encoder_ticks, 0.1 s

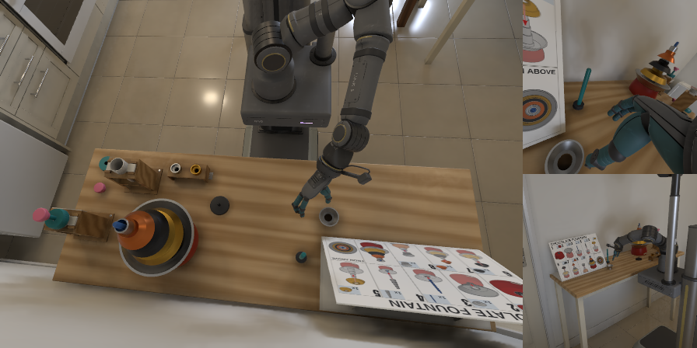R joints 79 -56 100 120 26 30 84, 469 140 91, 35 14 -93, 49 -87 5, 68, tips 12 -1 105, 18 79 106, 3 80 106. Torso joints 523. Base. Camera 642 74 823, -33 -11 -94, -8 99 -8
2947,1410,3182,3415,2339,2388,3004,68,12,-1,105,18,79,106,3,80,106,523,0,0,2048

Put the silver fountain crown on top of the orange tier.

2956,1344,3238,3356,2371,2415,3067,68,12,-1,105,18,79,106,3,80,106,523,0,0,2048
